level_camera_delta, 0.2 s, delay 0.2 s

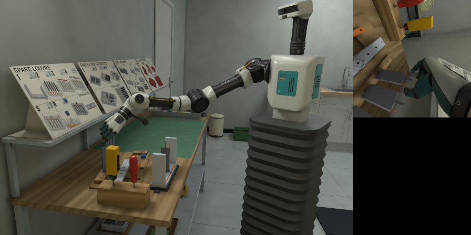R -320 405 1185, -64 76 4, -6 0 -100, 33, tips 15 13 124, 15 80 126, 7 44 75, -10 40 66, -22 39 59. Base. Camera 580, 1 23 97, 100 -2 0

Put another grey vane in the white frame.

R499527499500500500501t500501500i501501500m500500500r500500500l500501500 B500500500
